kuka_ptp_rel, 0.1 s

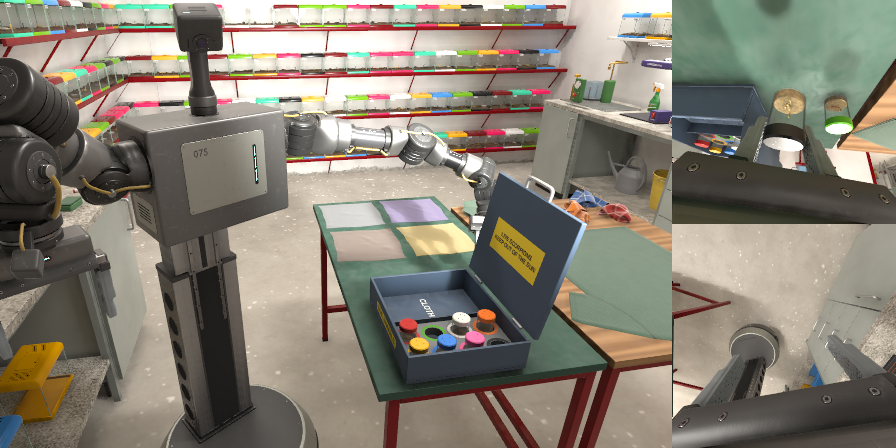R joints -28 138 28 101 -71 38 131, 473 -448 439, 0 0 -100, 0 -100 0, 110. L joints 72 68 -111 36 -42 59 -152, 464 697 112, 37 -46 -81, 77 63 0, 45. Torso joints 797. Base. Camera 1059 -509 799, -67 62 -42, 68 73 0

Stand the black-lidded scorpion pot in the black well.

R: PTP_REL {A1 0.23, A2 -0.11, A3 0.02, A4 0.27, A5 -0.07, A6 -0.05, A7 0.12}
L: PTP_REL {A1 0.11, A2 4.35, A3 3.87, A4 6.01, A5 -1.41, A6 -4.78, A7 1.22}
L: GRIP(35.9)
